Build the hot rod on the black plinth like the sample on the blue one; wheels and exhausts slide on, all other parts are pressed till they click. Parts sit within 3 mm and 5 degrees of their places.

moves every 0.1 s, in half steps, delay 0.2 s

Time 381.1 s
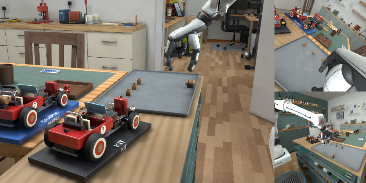C518 R543568550499600499401499513034t522528676i522605678m509562606r486557594l470555585e610465458

R546520573
R532520549501496498500
R520516530
R509508515
hold
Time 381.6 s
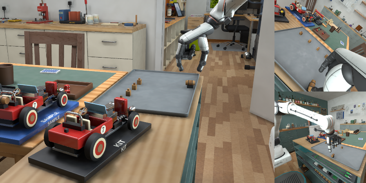C518 R556574570500600499400500508034t522528676i522605678m509562606r486557594l470555585e610476478

hold
R501498498502500501500
hold
hold
R499510497
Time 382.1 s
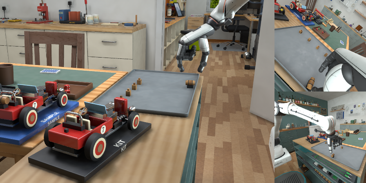C518 R557574571500600500400500508034t522528676i522605678m509562606r486557594l470555585e611476478

R499522497503502499500
R499530497
R499530497
R501532498
R501532498
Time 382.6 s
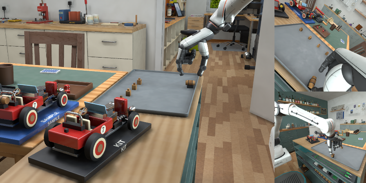C518 R557580571500600501400500509034t522528676i522605678m509562606r486557594l470555585e610477480

R501526496
R501520496
R501512498
R501508498
hold
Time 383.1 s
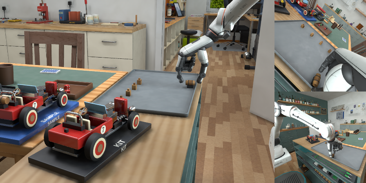C518 R557587571500600501400500509034t522528676i522605678m509562606r486557594l470555585e610479481

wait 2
Rt500505500i500496500
hold
Ri500496500
Rt499504500i499496500
Ri499496500
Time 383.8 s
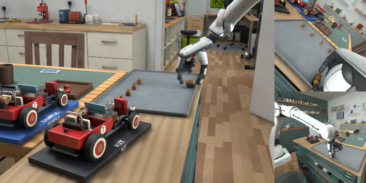C518 R557588571500600501400500509028t522532676i522602678m509562606r486557594l470555585e610479482

Rt500503500i500495500
Rt500503500i500495500
Rt500504500i500495500
Ri500495500
Ri500496499r500500499l500500499
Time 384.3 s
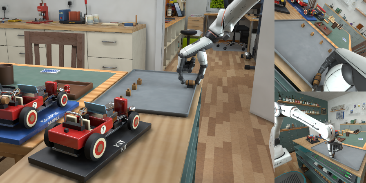C518 R557588571500600501400500509021t521536676i522596678m509562605r486557594l470555585e610479482

Rt501510498i501489497m500500497r500500496l500501497
Rt502518495i503482495m500499495l501501496
R501496498t502521494i503480494r500500496l501501496
R501490498t502522494i503479494m500500495r500500496l501501496
R501484498m500500495r500500496
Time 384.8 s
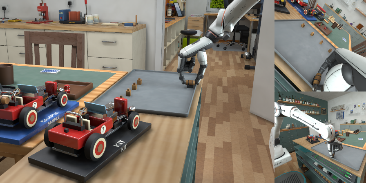C518 R557588571500600501400500509018t521538676i522594678m509561602r486557591l470556582e610479482

R501478498r500501496l501501497
R501472498m500500496r500501496l500501497
R499466497m500500496r500501496l500501497
R499472497
Rt502520495m500501496r499501496l500501497
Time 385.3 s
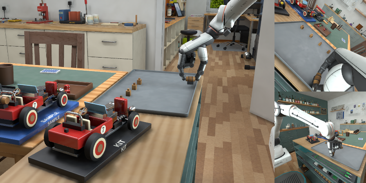C518 R557582571500600501400500509017t521539676i522594678m509561594r486558584l470558576e610477480

R501498498
hold
Rm500502498r500502499
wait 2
R498498495
hold
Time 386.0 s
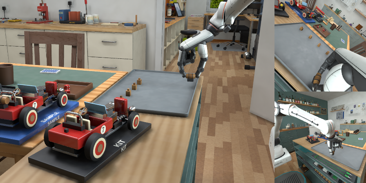C518 R557580571500600501400500509019t521539676i522594678m509564589r486560580l469559573e610477479

R500498496
hold
hold
R494488487
R485478472500502500500
R472472452500504500500
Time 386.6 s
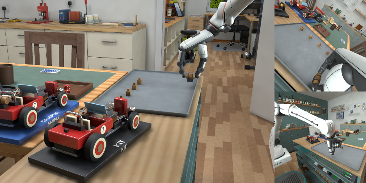C518 R556580571500600501400500509019t521539676i522594678m509564589r486560580l469559573e610476478

R459472432500504500500
R448474414500506500500
R442474403500506500500
R441474401500506500500
R440474398500508500500
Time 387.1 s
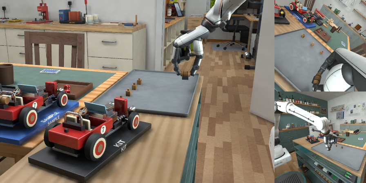C518 R546574554500600501401500513019t521539676i522594678m509564589r486560580l469559573e609467462

R440474398497508501500
R441476401497506501500
R441476401499506502500
R441476401499508502500
R442478403497508501500
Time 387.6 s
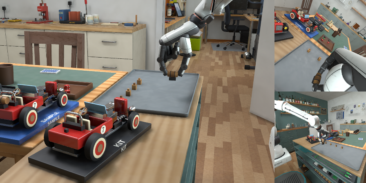C518 R529567527500600501402500520019t521539676i522594678m509564589r486560580l469559573e612461442

R440478403497506501500
R439478400499506502500
R443478401499506502500
R441478401499508502500
R440480403499508502500
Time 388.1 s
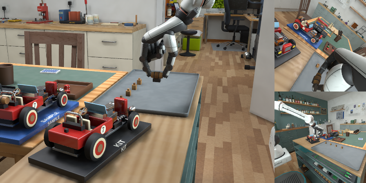C518 R512562500500600501404500527019t521539676i522594678m509564589r486560580l469559573e617459430

R440482403497508501500
R441480401497508501500
R440480403497506501500
R442482403497506501500
R441484401499508502500
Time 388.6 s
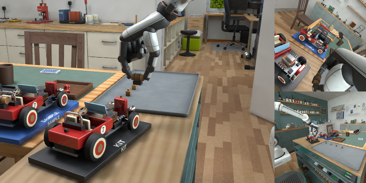C518 R495556472500600501406500534019t521539676i522594678m509564589r486560580l469559573e618459428

R441484401499508502500
R440484403497508501500
R440486403497508501500
R442490403499508502500
R441494401499506502500
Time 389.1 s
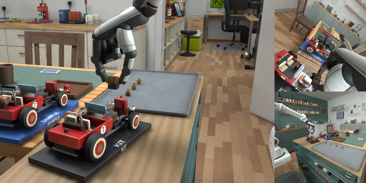C518 R478552445500600501409500541019t521539676i522594678m509564589r486560580l469559573e608460427

R443496406497506501500
R444498409497506503500
R453504423499506504500
R466512441499504502500
R477528461
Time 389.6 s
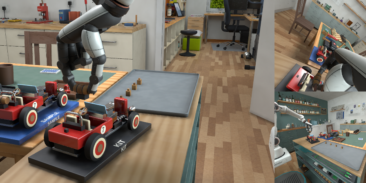C518 R463551421500600501411499546019t521539676i522594678m509564589r486560580l469559573e595463423

R486542477497502501500
R497544492
R502536501
R504524501
R502514501
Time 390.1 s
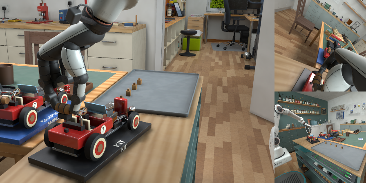C518 R457561411500600500413500549019t521539676i522594678m509564589r486560580l469559573e586467419

hold
R503500503
hold
R504498501
hold
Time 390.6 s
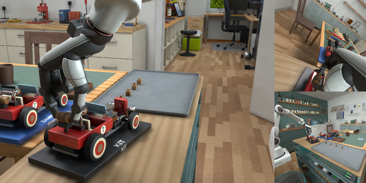C518 R457564411499600500413499549019t521539676i522594678m509564589r486560580l469559573e585467419

hold
R503496503
R505496504
hold
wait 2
R502500501502498501500
